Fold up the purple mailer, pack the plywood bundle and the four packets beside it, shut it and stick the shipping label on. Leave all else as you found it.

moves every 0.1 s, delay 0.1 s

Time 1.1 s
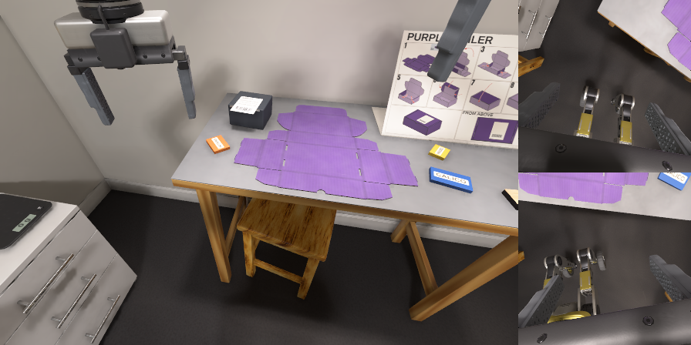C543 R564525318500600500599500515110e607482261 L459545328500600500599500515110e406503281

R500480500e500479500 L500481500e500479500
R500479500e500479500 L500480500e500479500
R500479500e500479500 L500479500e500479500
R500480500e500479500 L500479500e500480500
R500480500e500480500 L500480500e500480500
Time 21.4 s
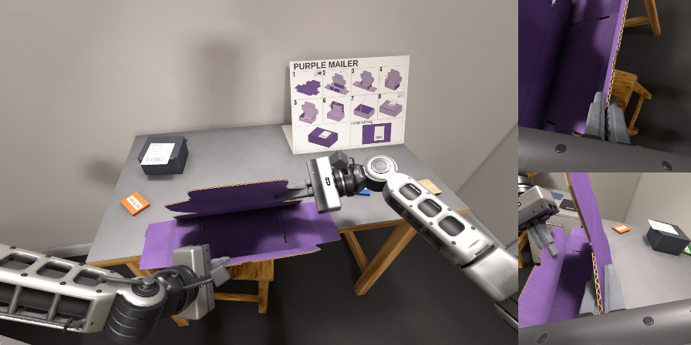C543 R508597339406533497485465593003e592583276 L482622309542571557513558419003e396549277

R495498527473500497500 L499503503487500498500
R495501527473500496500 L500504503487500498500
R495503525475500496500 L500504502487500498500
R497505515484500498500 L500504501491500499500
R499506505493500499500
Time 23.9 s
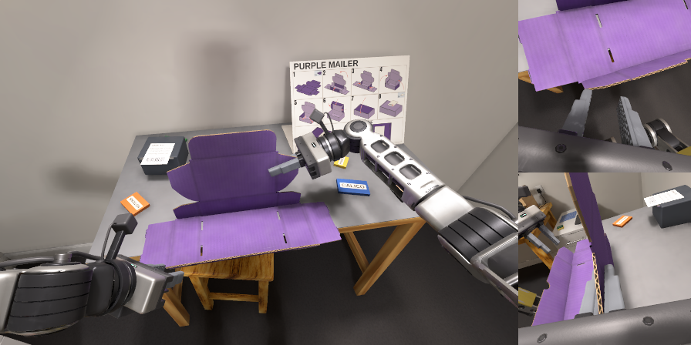C543 R505594352408534482484508598003e581575293 L455614298521586547596489476034e378543254

L483508497491473492500e497503491
L491522507495481494500e504512502
L499534518498489498500e511519515
L500522525495496499500e511506520
L498500528490499499500
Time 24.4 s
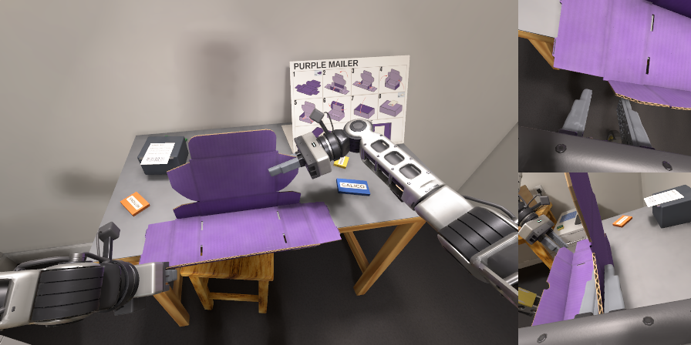C543 R505594352408534482484508598003e581575293 L450624304515589542598480508034e380547257

L502489529489500499500
L509490529489500500500
L519490524491500501500
L526491516492499501500
L531494506490499501500e526497530
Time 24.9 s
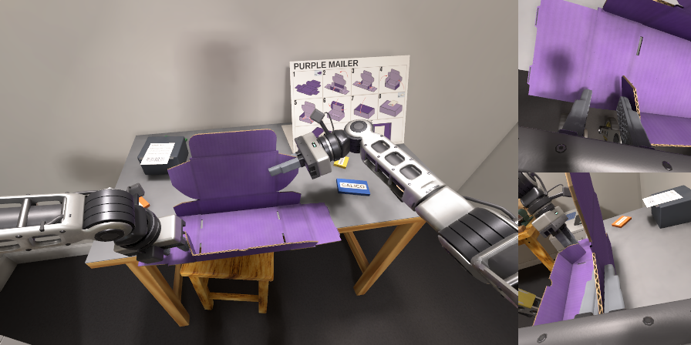C543 R506594352407534483485508599003e581576293 L457619317514596524598482513033e389542272

L532497497489500501500e526497527
L531503487490500501500e524503521
L526508481491500500500e519507514
L514507486494500500500
L502501497499500500500
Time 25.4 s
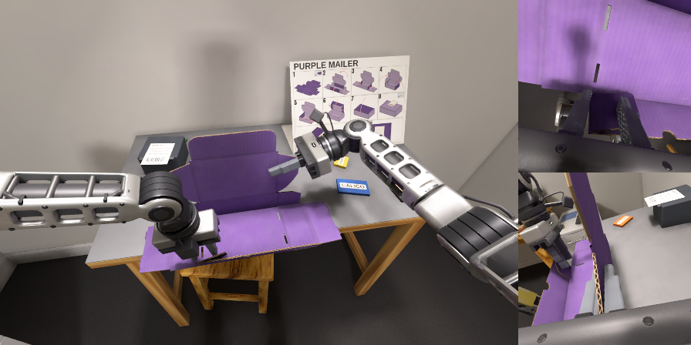C543 R505594352408534482484508598003e580575294 L471621311513599508598486516034e400543282

L488491509504500500500
L477481518508500499500
L472472520510501497500
L470469518511502494500
L469481524511503486500
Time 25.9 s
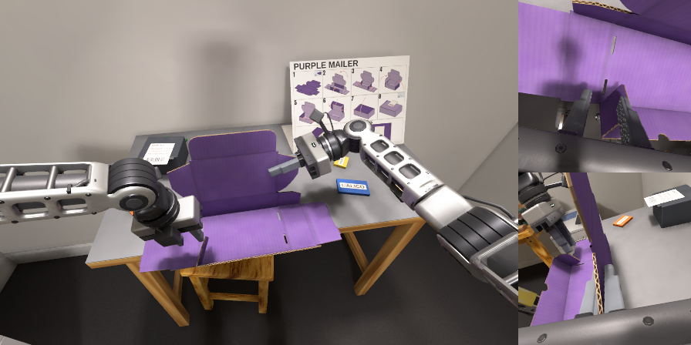C543 R505594352408534482484508598003e580575294 L459609319518596522597479512034e389538273

L468496532510505479500
L468503534509506477500
L471504533509506478500
L475507533508506479500
L482513535505506480500e511536503
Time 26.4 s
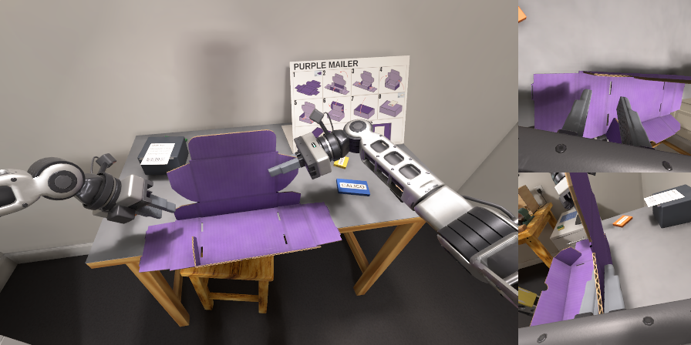C543 R505594352408534482484508598003e580575294 L443610337556576532581442497034e380545259

L497519533503505482500
L519526525500503487500
L528526510501502496500
L518516487507500505500
L507506473510497511500
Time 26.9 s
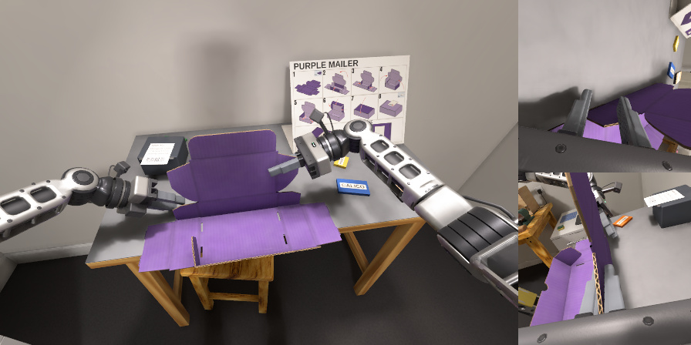C543 R505594352408534482484508598003e580575293 L449621345569565533571431489034e388559263

L505501476507496512500
L508501485503496511500e491476501
L509502488502496510500e497476509
L509502488502497510500e499479509
L512502488501496511500e502488509
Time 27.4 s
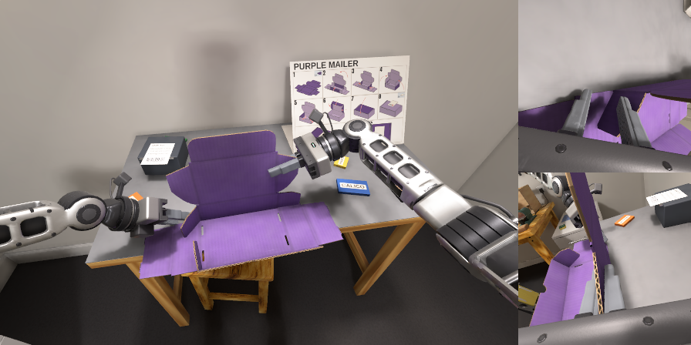C543 R505594351408534481483508598003e580575294 L452622336551574544585448489034e383548262

L516501492499494513500
L517501495499493514500
L518500498499492515500
L524500503498491518500
L528499511497490520500
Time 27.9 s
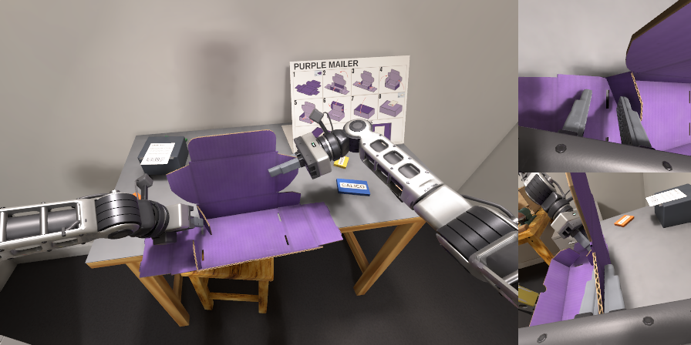C543 R506594352408534481483508598003e580575294 L462622333523585548596473502033e392551272

L525498523498492515500
L519498527498495509500
L510499517
L500498503500500500500
L488495486502502495500e477495486
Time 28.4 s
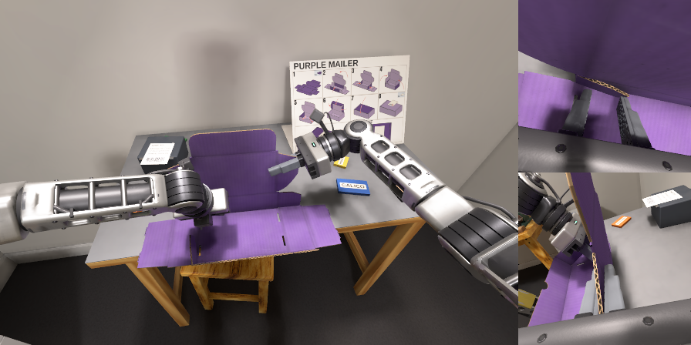C543 R505594352407534483485508599003e581576293 L470621341505588546599488511034e406552283

L480488472502505490500
L476473469502508485500
L479464474503509484500
L488475486502505490500
L497492496
